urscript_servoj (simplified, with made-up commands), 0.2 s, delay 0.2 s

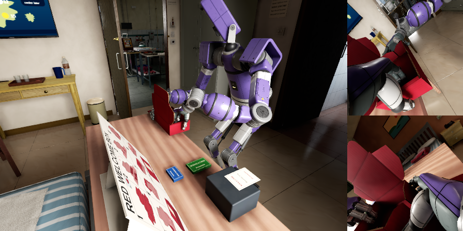R joints 34 19 -2 97 90 -51 11, 515 -91 804, 0 97 -22, 100 0 0, 96, tips 15 -25 115, 21 118 117, 5 120 117, -13 120 114. L joints 68 35 -35 102 75 -78 -47, 500 92 802, 9 -5 -99, -9 99 -6, 39, tips 15 -18 124, 23 -73 126, 6 -72 125, -10 -41 60. Torso joints 349. Base. Camera 906 816 1254, -41 -81 -43, -89 46 -2
right: servoj([0.6005, 0.3386, -0.0355, 1.6882, 1.5624, -0.8941, 0.1961])
right: rq_move(0)
right: set_thumb([0.015, -0.025, 0.115])
right: set_index([0.021, 0.118, 0.117])
right: set_middle([0.005, 0.120, 0.117])
right: set_ring([-0.013, 0.120, 0.114])
left: servoj([1.1817, 0.6135, -0.6121, 1.7724, 1.3157, -1.3624, -0.8148])
left: rq_move(151)
left: set_thumb([0.015, -0.018, 0.124])
left: set_index([0.023, -0.073, 0.126])
left: set_middle([0.006, -0.072, 0.125])
left: set_ring([-0.010, -0.041, 0.060])
set_torso([0.349])
set_base([0.000, 0.000, 0.0000])

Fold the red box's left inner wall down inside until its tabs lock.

right: servoj([0.6005, 0.3381, -0.0357, 1.6873, 1.5627, -0.8943, 0.1945])
right: set_thumb([0.015, -0.025, 0.116])
right: set_index([0.021, 0.117, 0.117])
right: set_ring([-0.012, 0.119, 0.114])
left: servoj([1.1793, 0.6140, -0.6059, 1.7728, 1.3267, -1.3593, -0.8221])
left: rq_move(108)
left: set_thumb([0.015, -0.011, 0.124])
left: set_index([0.023, -0.082, 0.125])
left: set_middle([0.006, -0.082, 0.125])
left: set_ring([-0.010, -0.040, 0.065])
set_base([0.000, 0.000, -0.0001])
